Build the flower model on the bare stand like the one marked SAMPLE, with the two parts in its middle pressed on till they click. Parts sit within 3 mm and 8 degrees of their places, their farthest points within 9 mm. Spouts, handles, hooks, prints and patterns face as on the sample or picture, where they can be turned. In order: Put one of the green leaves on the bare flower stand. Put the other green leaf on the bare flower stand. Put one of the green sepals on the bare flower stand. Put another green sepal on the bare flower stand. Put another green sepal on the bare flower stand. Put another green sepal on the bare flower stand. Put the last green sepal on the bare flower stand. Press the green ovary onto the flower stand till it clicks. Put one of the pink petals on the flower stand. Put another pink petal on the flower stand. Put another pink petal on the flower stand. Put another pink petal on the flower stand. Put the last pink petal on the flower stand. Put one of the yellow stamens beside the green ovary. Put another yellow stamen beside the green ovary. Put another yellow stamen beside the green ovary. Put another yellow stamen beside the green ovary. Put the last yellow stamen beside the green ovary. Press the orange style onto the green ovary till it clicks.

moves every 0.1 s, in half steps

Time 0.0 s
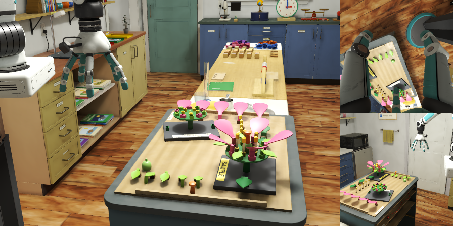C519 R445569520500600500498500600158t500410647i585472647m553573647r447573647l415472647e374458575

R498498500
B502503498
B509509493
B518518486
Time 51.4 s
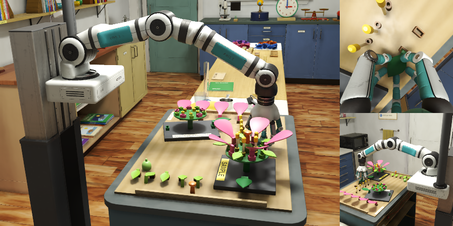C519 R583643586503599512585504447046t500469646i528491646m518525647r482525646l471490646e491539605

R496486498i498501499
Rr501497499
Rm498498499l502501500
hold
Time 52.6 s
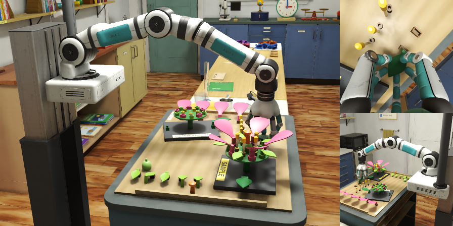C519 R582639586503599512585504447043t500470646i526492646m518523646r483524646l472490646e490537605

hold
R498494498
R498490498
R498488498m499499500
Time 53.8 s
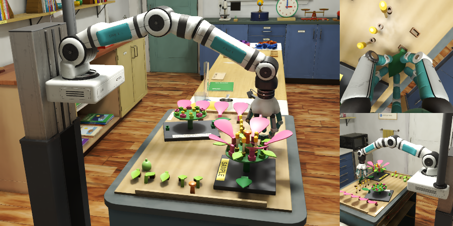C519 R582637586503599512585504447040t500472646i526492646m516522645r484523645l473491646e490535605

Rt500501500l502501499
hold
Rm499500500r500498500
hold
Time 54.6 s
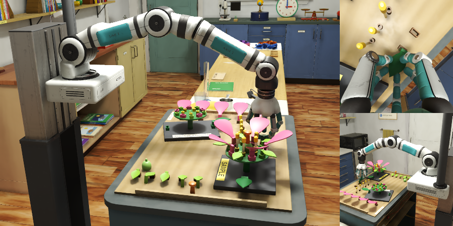C519 R583637587503599512585504447038t500473646i525492646m516522645r485523646l474491646e490536605

R501498506
R498500504
R498504500
hold
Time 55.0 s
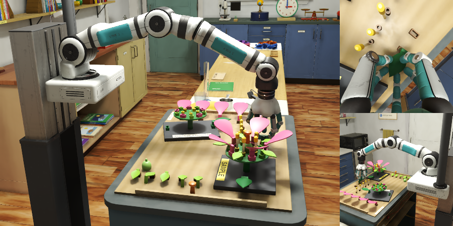C519 R583638587503599512585504447038t500473646i525492646m515522645r485522646l474491646e490536606

R498500498
hold
hold
R495500494508500499500
R495504492514500497500
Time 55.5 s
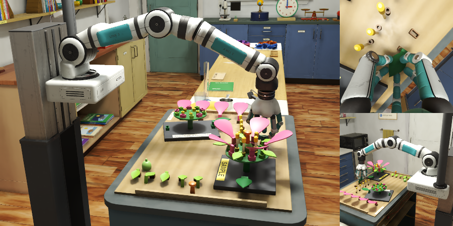C519 R583638587503599514585505447038t500473646i525492646m515522645r485522646l474491646e490537605

R495508488516500496500t500501500m500499500l502501499
R495508490516500496500
R495510494510500497500
R498508496i499500500r500498500
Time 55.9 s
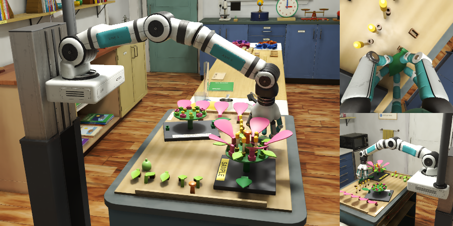C519 R583641586506597524585508447037t500473646i525492646m516521645r485522646l475491646e490540601

R498508500498500500500l501501500
R498508500496500500500
Rr501498499
hold
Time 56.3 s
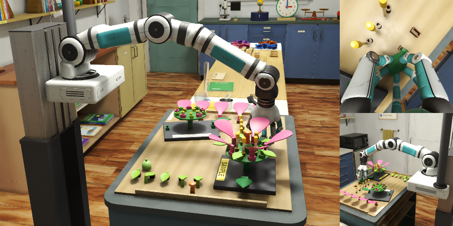C519 R583642585505597523585508447038t500473646i525492646m516521645r485522646l474491646e490541601

Rr501498499
hold
hold
R498502500t500497501i503499501m502503501r498501500l498500500
Rt500490501i510497501m506508501r494507500l491498500
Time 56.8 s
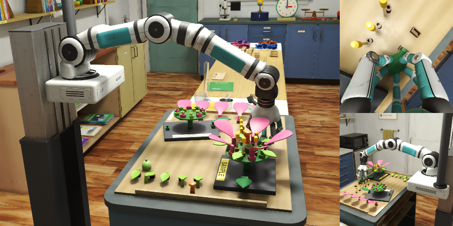C519 R583642585505597523585508447038t500473646i525492646m516521645r485522646l474491646e490541601

R498500502496500500500t500486501i514496501m508512501r491511500l487497500
R498494502490500501500t500487500i513496500m507510501
R498490502484500504500t500493500l493498500
R496486502481502506500i504499500r498503500
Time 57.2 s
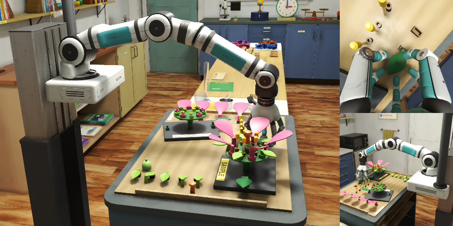C519 R583642586504599516585505447065t500458646i538488646m523532647r477532646l462488646e491539604

R498476502485510506500
R498466502488522503500
R500474504488530505500
R505488510487536507500
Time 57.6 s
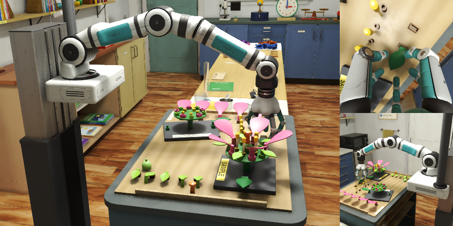C519 R583637586501600505576502435067t500458647i540487646m524533647r476533646l461487646e490536607

R505514510487538509500
R502528504489534509500
R498532500493522507500
R498526498496510502500
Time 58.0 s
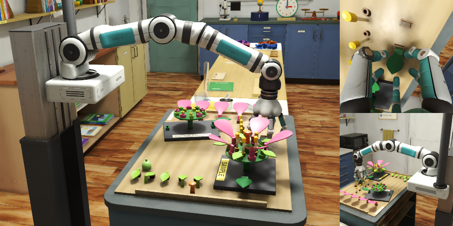C519 R584642587495600498558501419067t500458647i540487646m524533647r476533646l461487646e493543610

R496514498
hold
hold
R498500498t500502500i499500500m499499500r501499500l501500500
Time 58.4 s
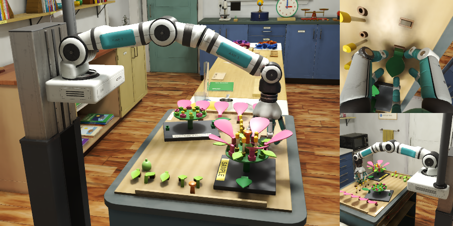C519 R584644587495600497558501418067t500458647i540487646m524533647r476533646l461487646e494545610

R498502496t500505500i495501500m497496500r503496500l505501500
Rt500509500i492502500r505494500l508502500
Rt500505500i496501500m497496500r502497500l504501500
Rt500505500i496502500m497496500r502496500l504502500
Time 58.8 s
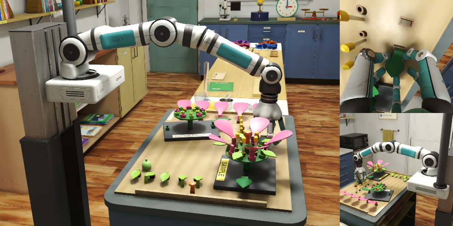C519 R584645587495600497558501418057t500464647i535489647m521530647r479530647l466489646e494545610

Rt500499500i501500500m497496500r499500500l504501500
R498494498t500504499i496501499m498498499r502497499l503501499
R498490498m499499499
R496486498i495501499
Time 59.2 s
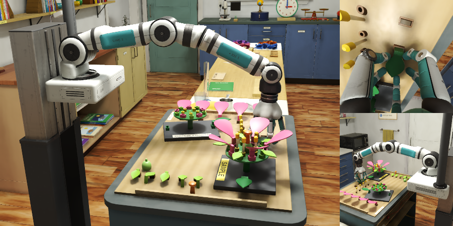C519 R584644587495600497558501418053t500465647i535489647m519526646r479530646l468490646e494545610

R496482498
R496476496t500502499
R494468497i496500499r502496499
R488448499500502500500
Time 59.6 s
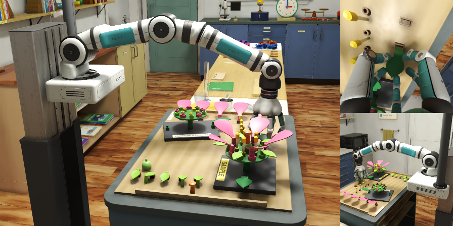C519 R583639586495600497558501418053t500466647i534490647m519526646r479529646l468490646e493541610

R476430505500506500500
R451436513500516500500
R428454522500524500500
R414464527500530500500
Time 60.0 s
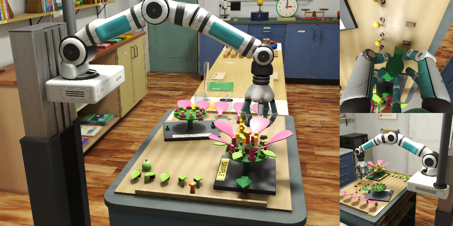C519 R574627589495600497548500412052t500466646i534489647m519526646r480529646l468490646e486522612

R401470531500538500500
R389474536500544502500
R381474539502546502500
R378474541502546502500
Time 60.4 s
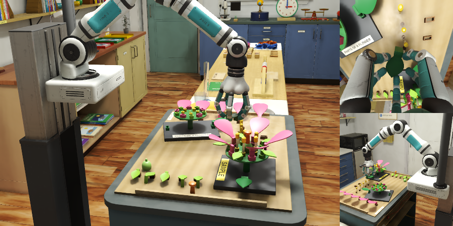C519 R552621597495600499519500402052t500466646i534489647m519526646r480529646l468490646e472501615

R376474541500548502500
R374476542500548502500
R374476540500548502500
R375474539500548502500
